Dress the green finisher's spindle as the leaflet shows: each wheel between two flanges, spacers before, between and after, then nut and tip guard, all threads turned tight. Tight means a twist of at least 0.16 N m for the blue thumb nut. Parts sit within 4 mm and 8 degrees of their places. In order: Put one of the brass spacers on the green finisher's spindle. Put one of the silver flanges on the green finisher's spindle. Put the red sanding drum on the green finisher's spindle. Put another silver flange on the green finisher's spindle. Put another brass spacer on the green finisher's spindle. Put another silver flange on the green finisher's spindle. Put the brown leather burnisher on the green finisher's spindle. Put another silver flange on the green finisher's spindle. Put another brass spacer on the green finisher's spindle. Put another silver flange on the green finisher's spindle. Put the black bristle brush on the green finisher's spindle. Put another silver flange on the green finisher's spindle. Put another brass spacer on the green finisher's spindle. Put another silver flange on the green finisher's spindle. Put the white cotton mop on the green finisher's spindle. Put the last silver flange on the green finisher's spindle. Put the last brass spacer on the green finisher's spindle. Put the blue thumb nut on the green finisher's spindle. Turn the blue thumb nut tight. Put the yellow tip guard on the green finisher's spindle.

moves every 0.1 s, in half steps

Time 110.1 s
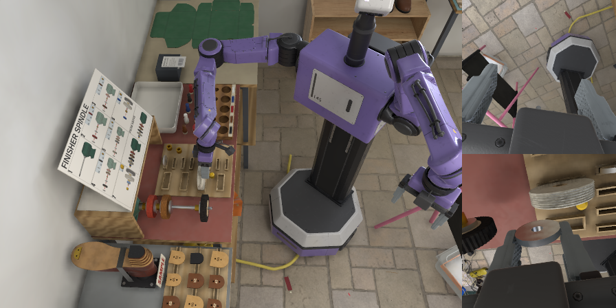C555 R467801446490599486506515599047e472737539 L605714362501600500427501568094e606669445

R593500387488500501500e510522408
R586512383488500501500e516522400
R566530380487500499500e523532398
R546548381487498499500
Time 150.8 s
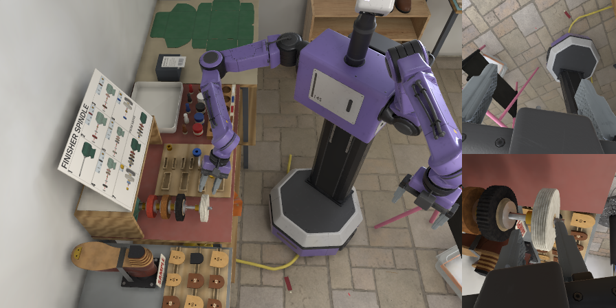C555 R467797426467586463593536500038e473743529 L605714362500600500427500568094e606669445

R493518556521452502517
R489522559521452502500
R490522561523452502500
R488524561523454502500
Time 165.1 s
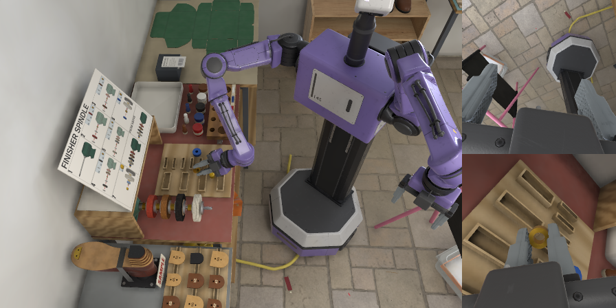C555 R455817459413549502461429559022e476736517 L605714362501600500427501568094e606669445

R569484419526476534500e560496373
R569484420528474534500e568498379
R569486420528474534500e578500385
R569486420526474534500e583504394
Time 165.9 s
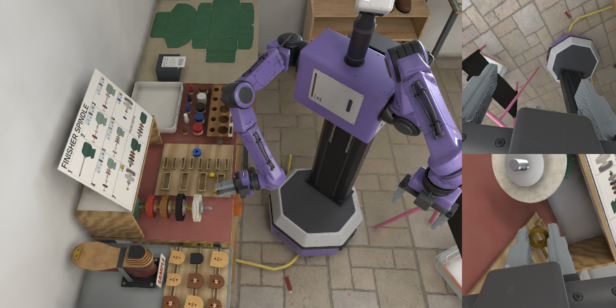C555 R475812432402516486481405526022e499737482 L605715361501600500427501568094e606669445

R534488407526474534500
R522490409525476530500
R512494418522478527500
R505494443514484519500
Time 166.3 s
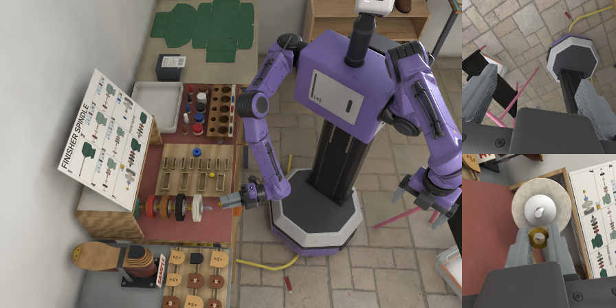C555 R479811418403501474496401511022e510741475 L605714361500600500427500568094e606669445

R502498468
hold
hold
hold
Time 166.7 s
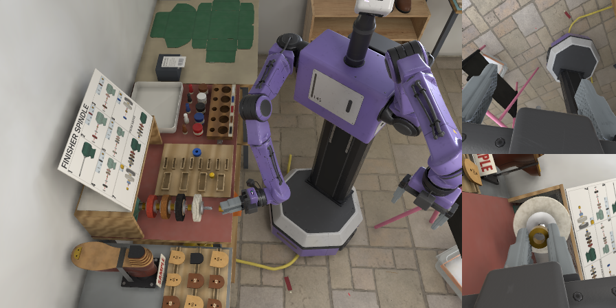C555 R479810414405498470500400507022e512743474 L605714362500600500427500568094e606669445

hold
R482500501501502504500
R463500502502504506500
R453500503
R455500504501502504500e480512512
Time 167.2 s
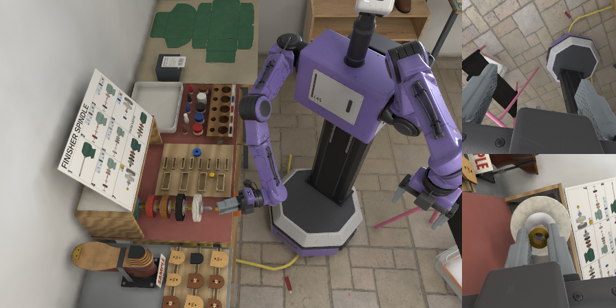C555 R475810414404496471502400507022e511744475 L605714361500600500427500568094e606669445

R455500504
R453502503
R449502502
R449502502
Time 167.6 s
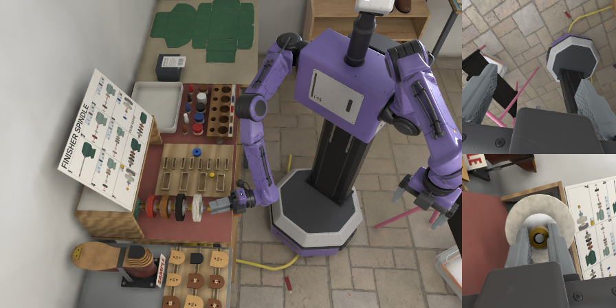C555 R469810415404495472503400507022e507745477 L605714361500600500427500568094e606668445

R455500502501500496500
R464500504500500494500
R478500502
hold
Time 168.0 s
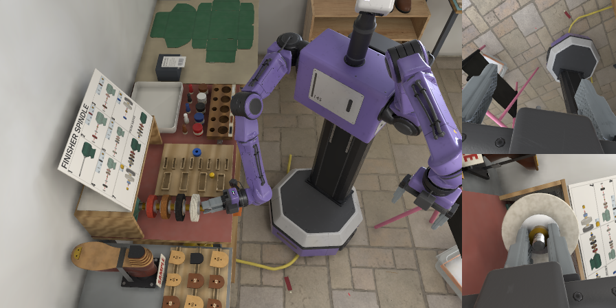C555 R462810415404497472501400507022e504745480 L605714361500600500427500568094e606669445

R496500501499500498500
hold
hold
hold
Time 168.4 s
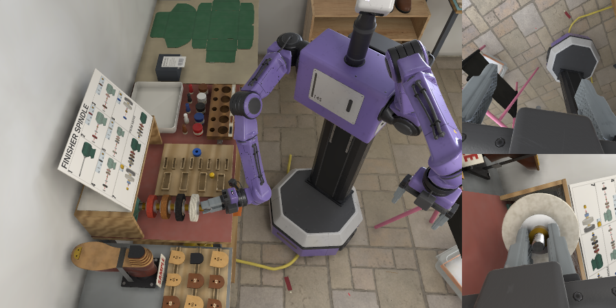C555 R461810415404498472500400507022e503745480 L605714361500600500427500568094e606669445

R498500501500500500511
hold
hold
hold
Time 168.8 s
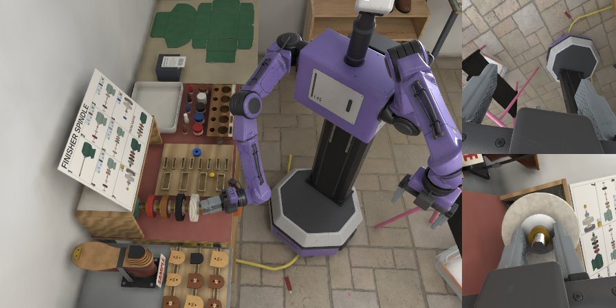C555 R461811415404498472500400507033e503745480 L605714361500600500427500568094e606669445

R516498500
R543500498
R565500501496504499500
R568500506489512497500
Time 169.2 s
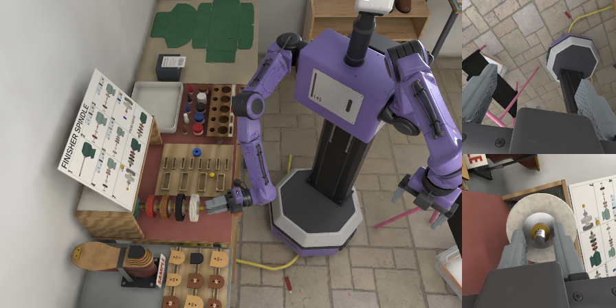C555 R467811415404498472500400508033e505744478 L605714362501600500427500568094e606669445

R552500515479522493500
R530500527471530492500
R512502536466534489500
R500504544464538489500e504516501
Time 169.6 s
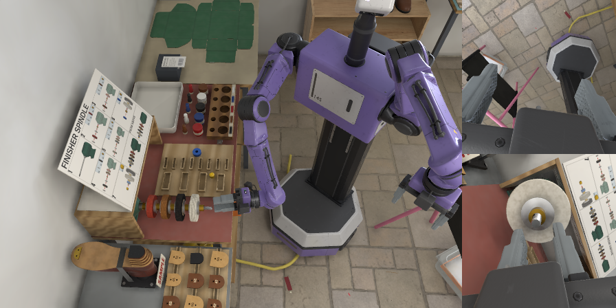C555 R472811419401499488498403523033e510745476 L605714361500600500427500568094e606669445

R494504547464538489500e495514505
R489504551464538489500
R487504551464538489511
R486504554464538489500
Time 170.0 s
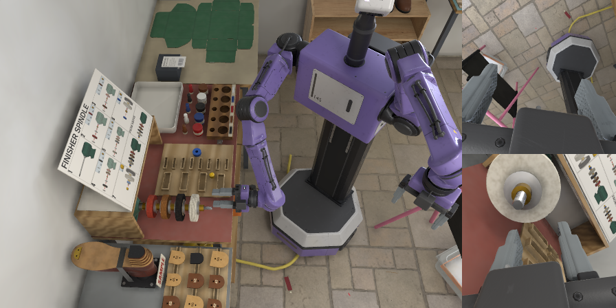C555 R471811427400504508499409542044e509747477 L605714361500600500427500568094e606669445

R484504554464538489500
R484506554464538489500
R483506557464538489500
R483506557464538489500
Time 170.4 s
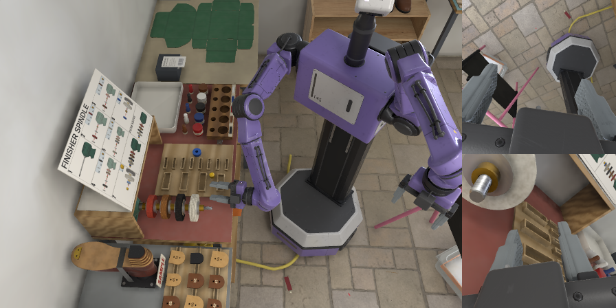C555 R469812435404514526505419559044e505747479 L605714361500600500427500568094e606669445

R483506557464538489500
R482506555463538487500
R484506554463538487500
R483506552464538489500
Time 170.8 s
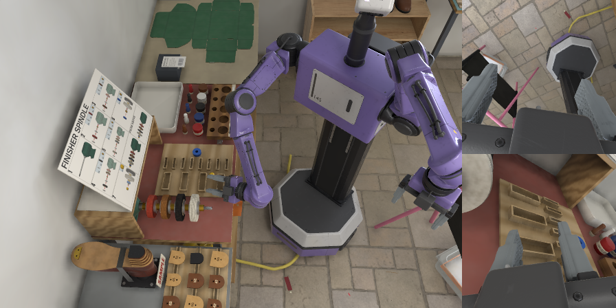C555 R466813444413526541513432572044e499745483 L605714361500600500427500568094e606669445

R485508552464538489500
R483508552464538489500
R485508552464538489500
R485508552464538489500e449508562
